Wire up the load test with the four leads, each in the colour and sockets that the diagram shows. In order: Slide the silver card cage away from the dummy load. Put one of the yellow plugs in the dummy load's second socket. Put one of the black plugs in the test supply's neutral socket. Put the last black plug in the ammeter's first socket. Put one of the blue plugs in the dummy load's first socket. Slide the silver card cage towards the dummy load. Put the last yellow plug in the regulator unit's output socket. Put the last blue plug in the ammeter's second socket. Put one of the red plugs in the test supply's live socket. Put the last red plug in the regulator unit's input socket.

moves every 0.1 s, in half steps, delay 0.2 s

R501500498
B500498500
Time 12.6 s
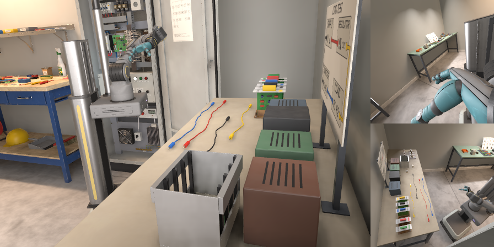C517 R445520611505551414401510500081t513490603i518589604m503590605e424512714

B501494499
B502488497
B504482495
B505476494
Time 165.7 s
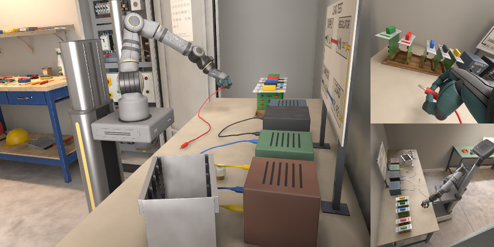C517 R546564583528593524565500424002t514528590i516546591m505538553e445484586

R492510368499544503500t503518490i504483488m500500499
R493510370499544503500t502513493i503487491m500501498
R493510370498542501500t501510495i502489494m500501499
R495510370498542501500t502512494i503488493
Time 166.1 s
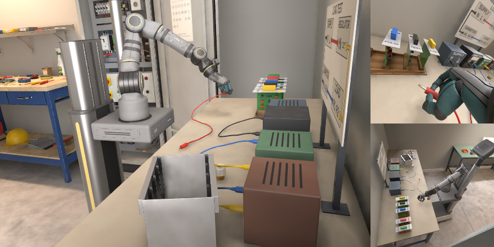C517 R545566559531594516542501409002t515528590i516546591m505538552e450485587

R497510369499542503500t502515493i503486491m500499501
R501512370499542503500t502518491i503484489
R503516369499544503500t502514494i503488492
R508516372499544503500t502511495i502489493
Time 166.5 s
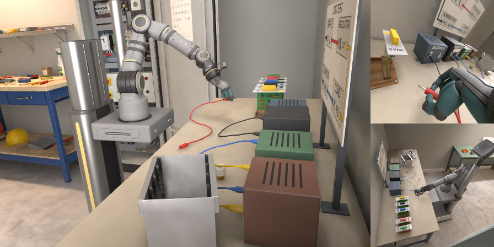C517 R544568536533594507517501401002t515527590i516546592m505538552e460487586

R512518371499544503500t502514493i503487491
R516518371499542503500t502516491i503485489
R521520372501542502500t503519489i504483487
R529522380500540500500t503521488i504482486
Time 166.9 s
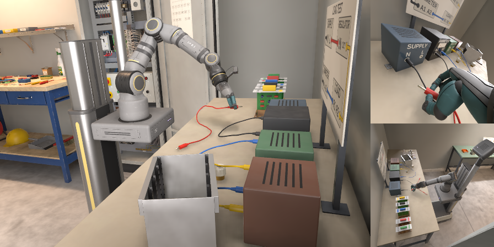C517 R546571512532595497490500401002t515527590i516546591m505538552e476494581

R535524391500538500500t504522486i505480484
R538524421500528500500t504523485i505479483
R537522451500516500500
R526514477
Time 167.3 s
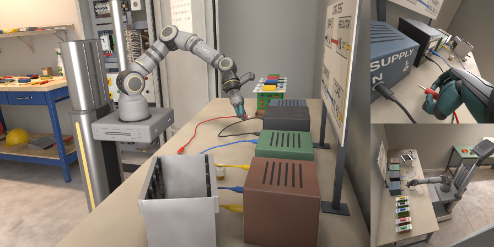C517 R551575491529595490466500406002t515528590i516546591m505538552e491505571

R513506489500502500500
Rt503521487i505480484
Rt503517490i504483488
Rt502513493i503487491m500501499
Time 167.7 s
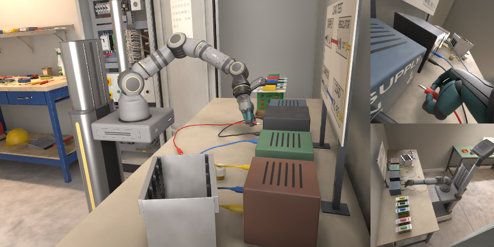C517 R555578487529595488461500408001t515528590i516546591m505538552e495509568

R500500500t501510495i502489494
R510500497
R519500494497498499500t501511495m500500501
R524500490
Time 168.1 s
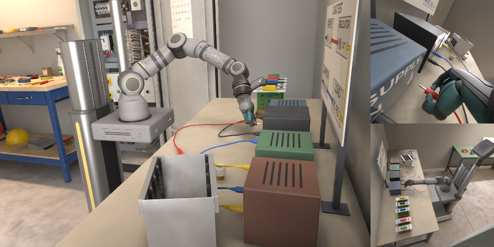C517 R556578487529595488461500408003t515527590i516546592m505539551e495509567

R522500491
R518498492
R515498493
R509498495
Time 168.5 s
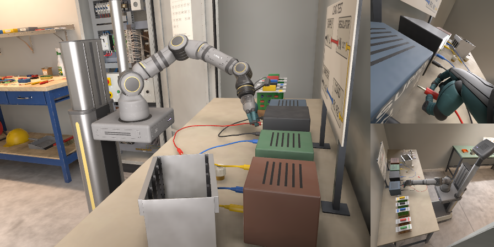C517 R560578486529595488462500408003t515527590i517546592m505538552e497512566

Rt504514494i502487491
R508500498500498500500t504516492i502485489
Rt505518490i503483487
R506500498t505521488i504482486
